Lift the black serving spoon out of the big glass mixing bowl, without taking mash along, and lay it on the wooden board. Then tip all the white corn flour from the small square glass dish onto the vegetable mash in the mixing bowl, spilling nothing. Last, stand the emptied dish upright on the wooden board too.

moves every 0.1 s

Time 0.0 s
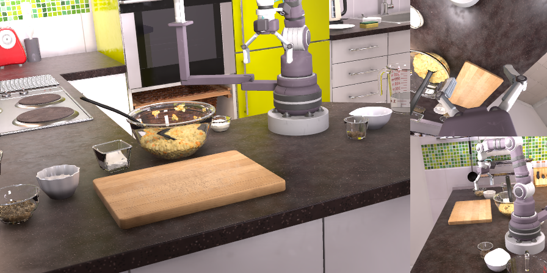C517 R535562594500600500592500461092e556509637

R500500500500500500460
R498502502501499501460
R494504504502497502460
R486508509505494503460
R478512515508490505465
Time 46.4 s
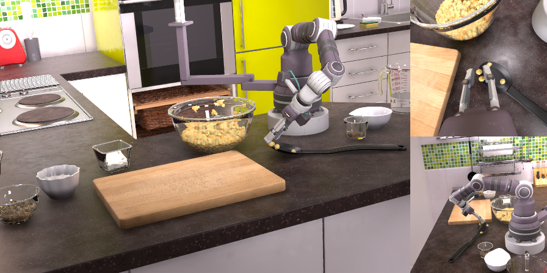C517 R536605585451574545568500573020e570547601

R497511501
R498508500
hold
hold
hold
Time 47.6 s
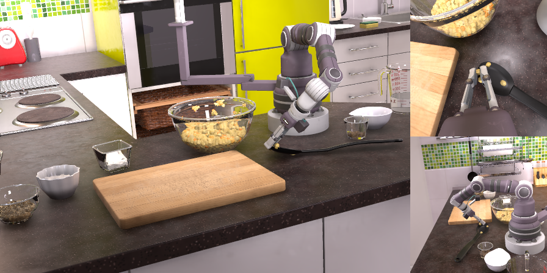C517 R535608586451574545568500573008e569549601

R500499500500500500497
R500496500
R500491500
R499486500
R499482500
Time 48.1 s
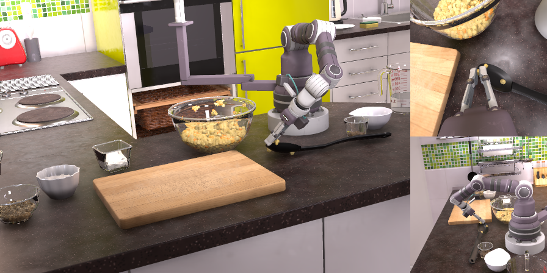C517 R535606586451574545568500574005e569547601

R500480500
R500482500
R500486500
R500491500
R500495500
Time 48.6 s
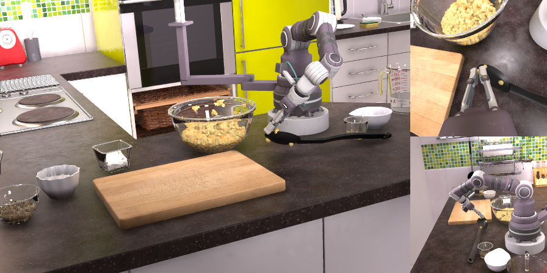C517 R535599585451574545568500574004e570543602

hold
hold
hold
hold
hold
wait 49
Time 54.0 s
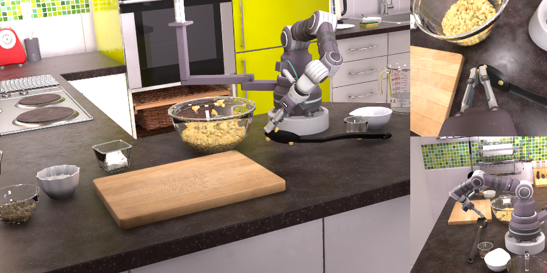C517 R535598585451574545568500573004e570543602

hold
hold
hold
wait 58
R501501501
R501503503500501500500
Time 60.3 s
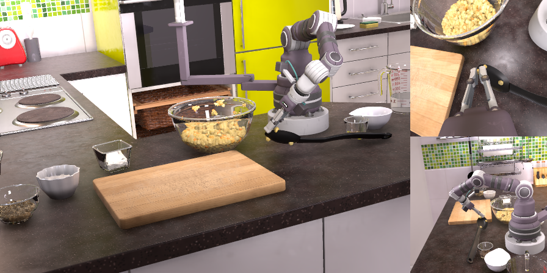C517 R535598586451574545568500573004e570542602

R503507505500502500500
R504510507500503500500
R505513509500503500500
R506515510500503500500
R506515510500503500500
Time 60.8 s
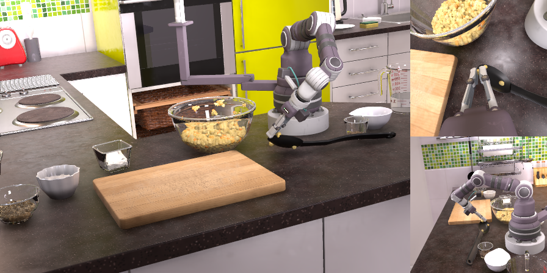C517 R537603589453574547571500571004e569543602

R506513509500503500500
R505510507
R503507505500502500500
R502504503
hold
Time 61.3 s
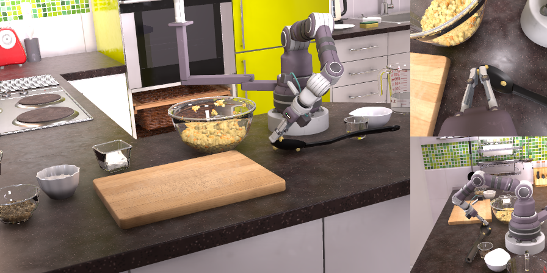C517 R539607592454574549573500568004e568543602

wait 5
R500501500500500500520
hold
hold
hold
hold
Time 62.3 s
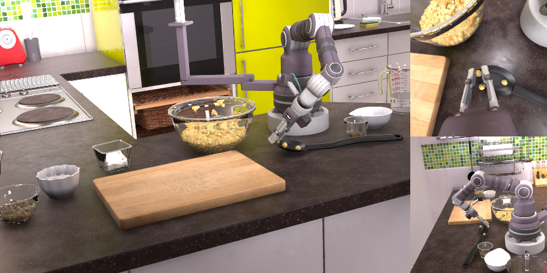C517 R539607592454574549573500568016e568543602

hold
hold
hold
R500498499
R500494500
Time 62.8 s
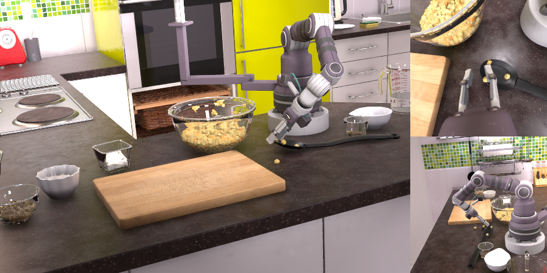C517 R539607592454574549573500568026e568543602

R499490499500499499500
R499485499500499496500
R499484497502498490500
R499485495503497483500
R499489493505495476500
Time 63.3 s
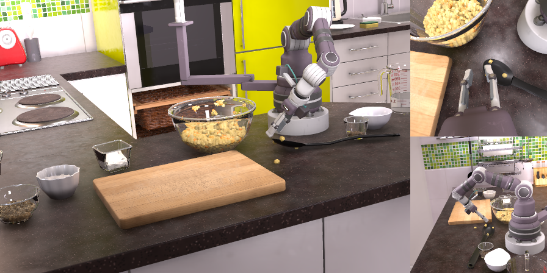C517 R539601591461578550571491570026e567539603

R499493491505494470500
R498497491506493468500
R498499491506493469500
R498500492505494474500
R498500494503496481500
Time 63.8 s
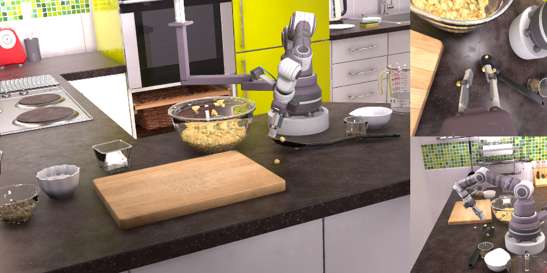C517 R538600587492583555553457573026e557543602

R499500496502498488500
R499500498501499494500
hold
hold
hold
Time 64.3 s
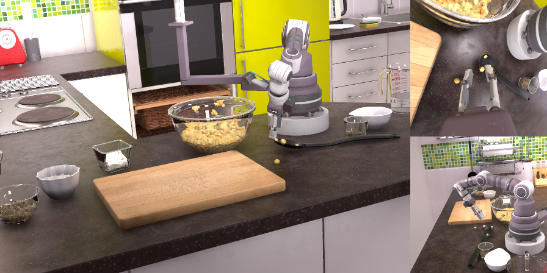C517 R538600586499582557546450573026e554546601

hold
hold
hold
hold
hold
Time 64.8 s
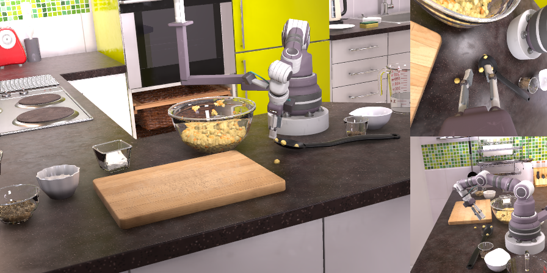C517 R538600586499582557547450573026e554546601

hold
hold
hold
hold
hold
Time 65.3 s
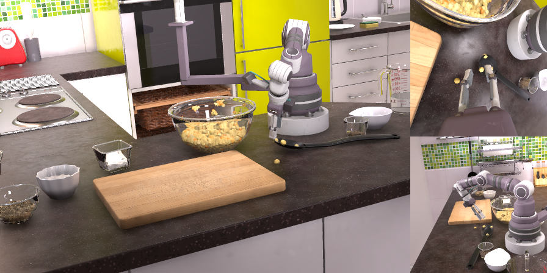C517 R538600586499582557547450573026e554546601

hold
hold
hold
hold
hold
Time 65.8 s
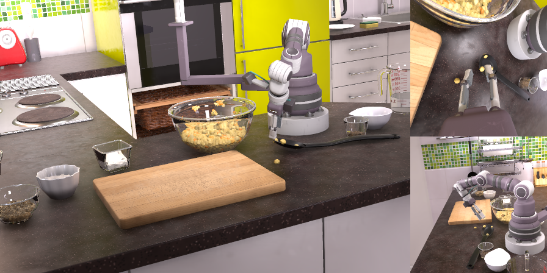C517 R538600586499582557547450573026e554546601

hold
hold
hold
hold
hold
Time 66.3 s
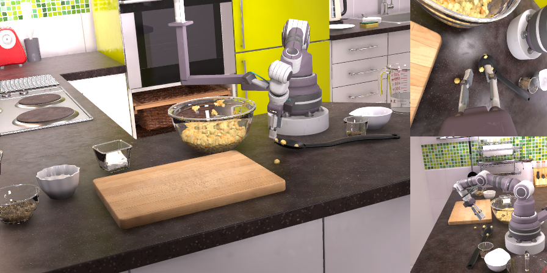C517 R538600586499582557547450573026e554546601

hold
hold
hold
hold
hold
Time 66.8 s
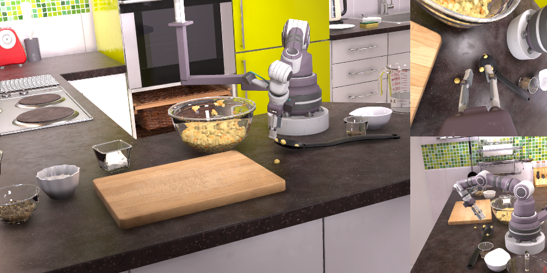C517 R538600586499582557547450573026e554546601

hold
hold
hold
hold
hold
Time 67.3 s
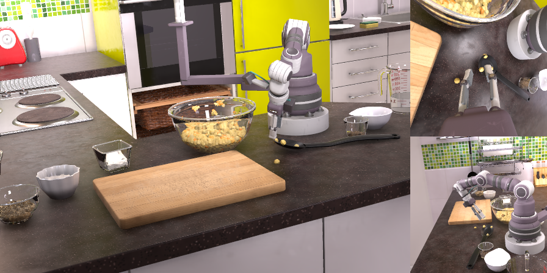C517 R538600586499582557547450573026e554546601

hold
hold
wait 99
R502502501500499499495
R504505502499498499500
R508508503499495498500
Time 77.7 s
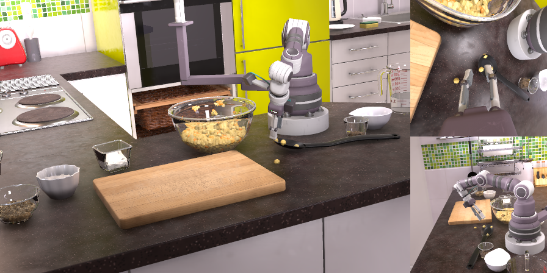C517 R538600586499582557546450574026e554545601

R510512504499494498500
R511515506499493498500
R509516507498494498500
R507515508499496498500
R504512507499497499500
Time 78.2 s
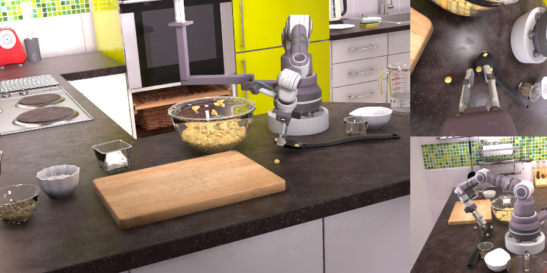C517 R542606589497584555537450578021e555543602

R502509505
R500506504
R500504502
hold
hold
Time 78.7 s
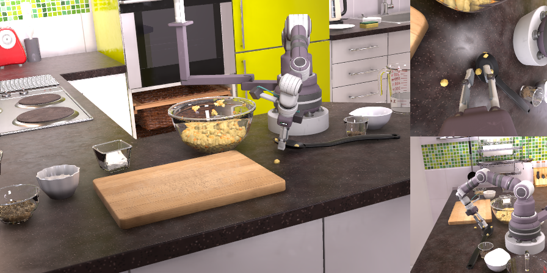C517 R542609590496584555536450579021e555543602

hold
hold
hold
hold
R500500500500500500487
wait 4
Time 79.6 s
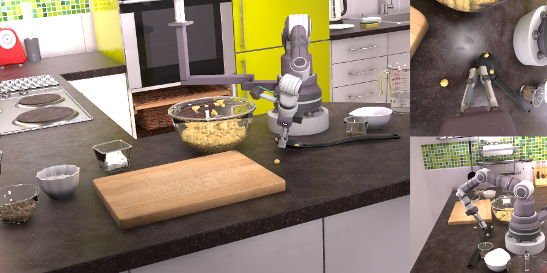C517 R543609590496584555536450579006e555543602

hold
R500499500
R500497499
R500495497
R500492494
R500488492
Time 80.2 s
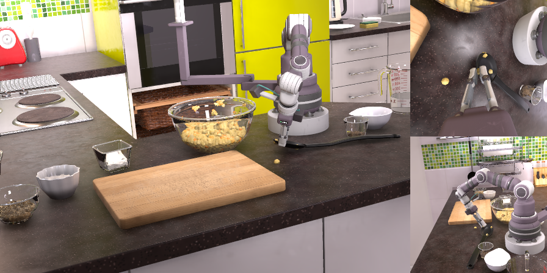C517 R543608589496584555536450579006e556543602

R500486491
R500486491
R501488492
R501491494
hold
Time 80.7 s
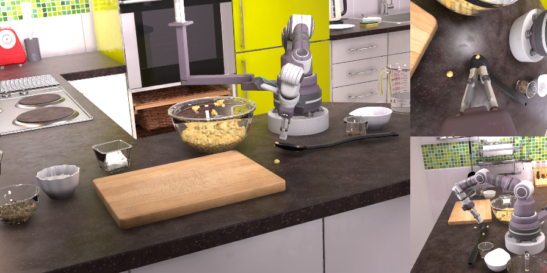C517 R543602586496584555536450579006e557543601

hold
hold
hold
hold
hold
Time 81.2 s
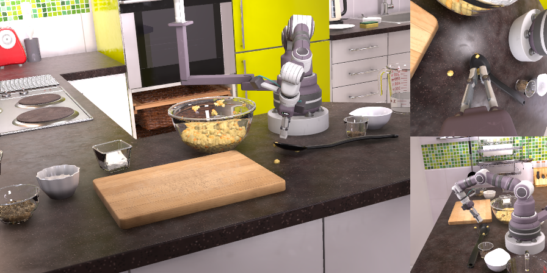C517 R543602586496584555536450579006e557543601

hold
hold
hold
hold
hold
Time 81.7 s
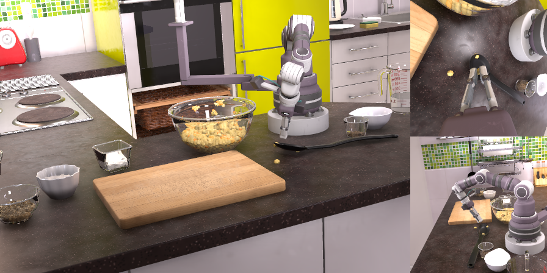C517 R543602586496584555536450579006e557543601

hold
hold
hold
hold
hold
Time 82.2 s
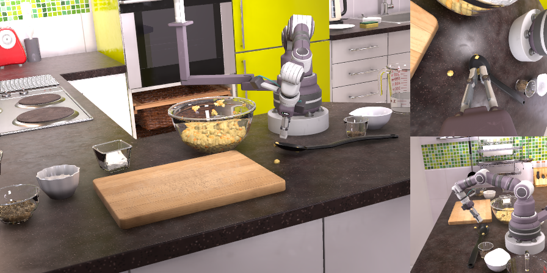C517 R543602586496584555536450579006e557543601

hold
hold
hold
hold
hold
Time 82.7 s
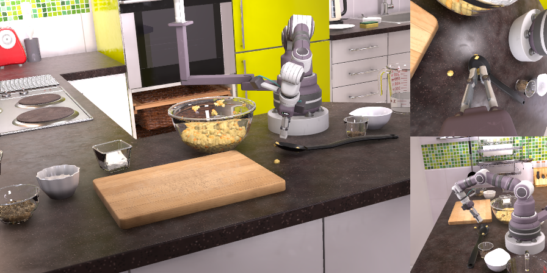C517 R543602586496584555536450579006e557543601

hold
hold
hold
hold
hold
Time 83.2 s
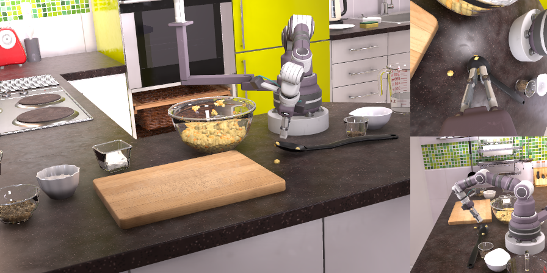C517 R543602586496584555536450579006e557543601

hold
hold
hold
hold
hold
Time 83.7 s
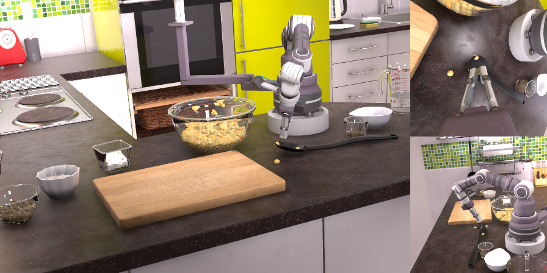C517 R543602586496584555536450579006e557543601

hold
hold
hold
hold
hold
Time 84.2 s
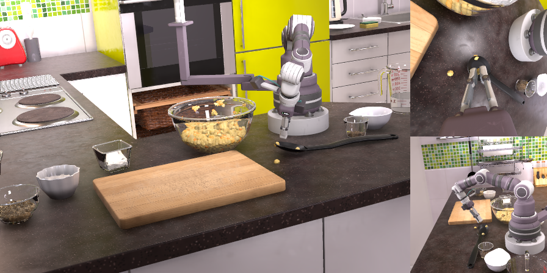C517 R543602586496584555536450579006e557543601

hold
hold
hold
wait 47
R498496501498500500500
R496491502496499500500
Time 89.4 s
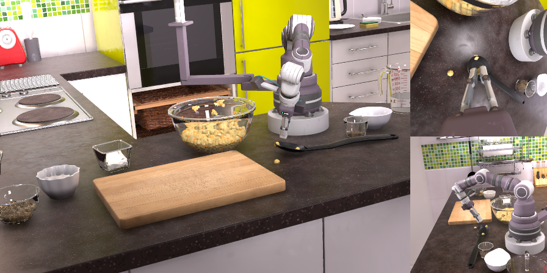C517 R543601586496584554536451579006e557543601

R494482505492497499500
R491474507488495500500
R488467510484493500500
R485463512482491500500
R480465516482491500500e490456543
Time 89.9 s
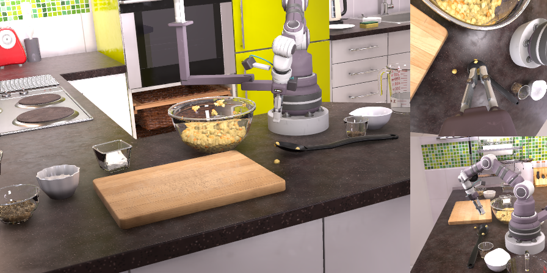C517 R538590589494593537529466589006e555525611

R474470520482491500500
R465480526484492501500
R459488531485493501500
R455497533486494500500
R454504534487494500500
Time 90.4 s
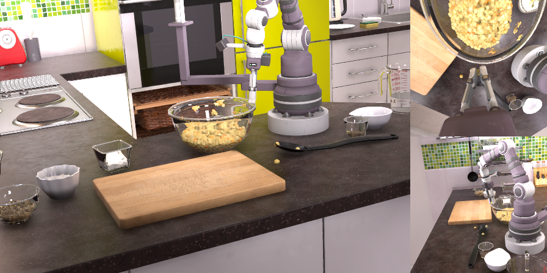C517 R523582599491599512518489598006e550513629

R457513530490496500500
R461521526493497500500
R469527519496498500500
R476530514
R484526509
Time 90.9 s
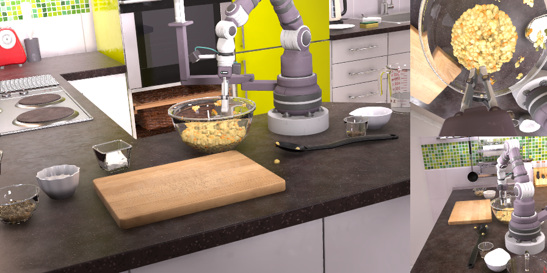C517 R508590609492600501514500599006e542515631

R489520505
R494511503500500501500
R497505501
hold
hold
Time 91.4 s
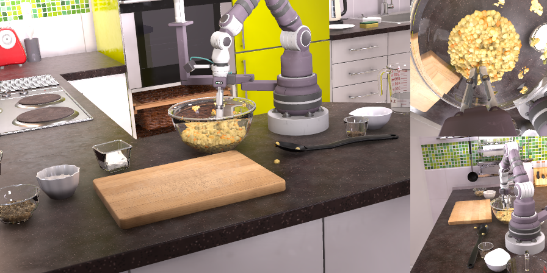C517 R505596610491600501514500599006e539517629

hold
hold
hold
R500500500500500500522
hold
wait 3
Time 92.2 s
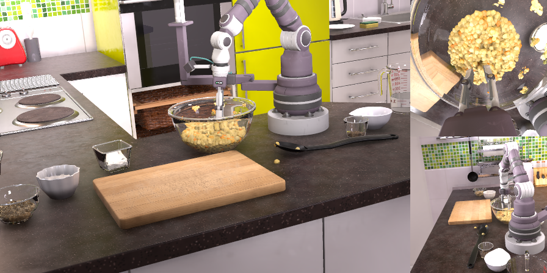C517 R505596610491600501514500599026e539517629

hold
R500499500
R502494499
R504487496
R509477491
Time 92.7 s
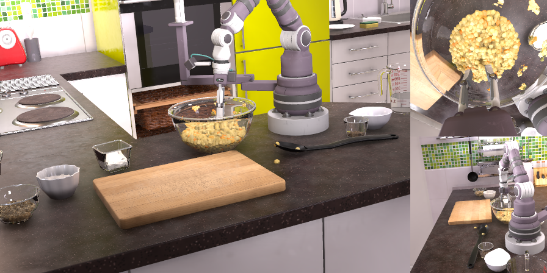C517 R506593610491600501514500599028e540516630

R515471486500499499500
R523470477500498498500
R530475469500497497500
R537484460499497496500
R541494455499496495500
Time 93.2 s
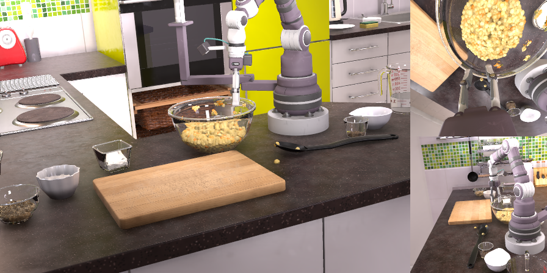C517 R517582598494600501510500599028e547513631

R542503453499496495500
R539511455500496495500
R534523460500497496500
R527536467499497497500
R520548474
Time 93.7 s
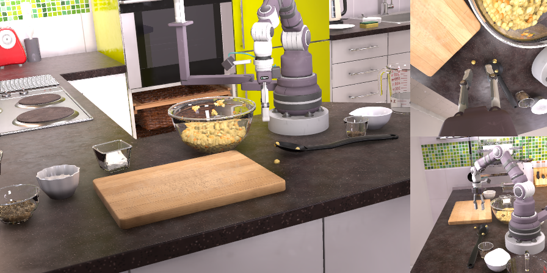C517 R532591581499600501505499600028e547518621

R515554481
R510553486
R507547490
R504537494
R502528497
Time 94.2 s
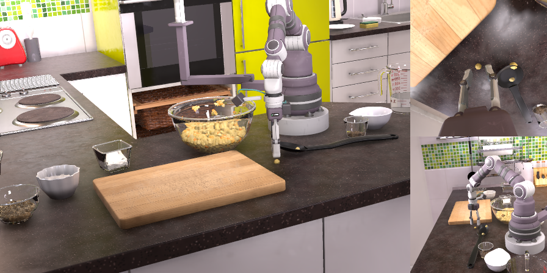C517 R536611576500600500505500600028e545530610

R501518499
R501511500
hold
R500502500
R500501500
hold
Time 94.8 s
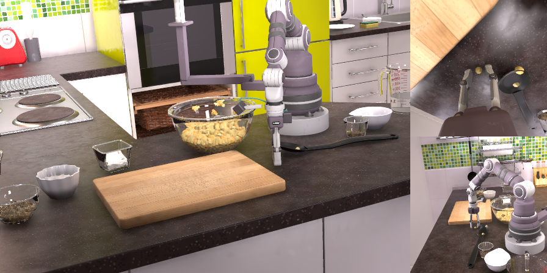C517 R536614576500600500505500600028e545533608

hold
hold
R500500500500500500480
hold
hold
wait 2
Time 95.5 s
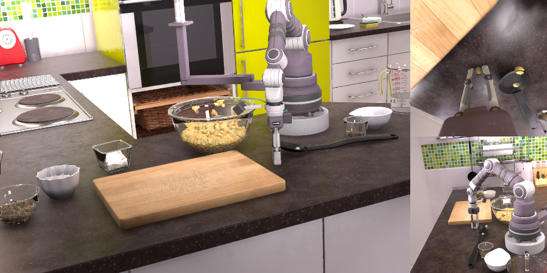C517 R536614576500600500505500600010e545533608

hold
hold
hold
R500496500
R499490501
R498477503
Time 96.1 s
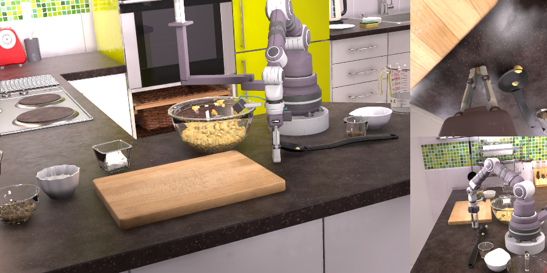C517 R536612576500600500505500600006e545532609

R497463505
R496450507
R494442509
R490442514501501500500
R484449521501502501500
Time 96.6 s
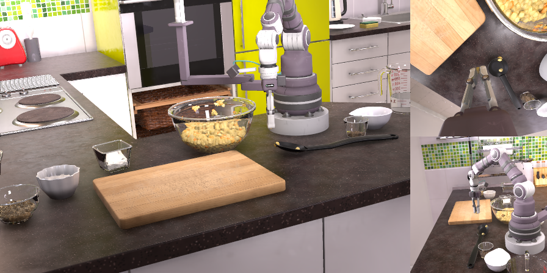C517 R533591580500600500505500600006e547521618

R476462530501503502500
R468476539501503503500
R461487546501504504500
R457495550501504505500
R457503549501504504500
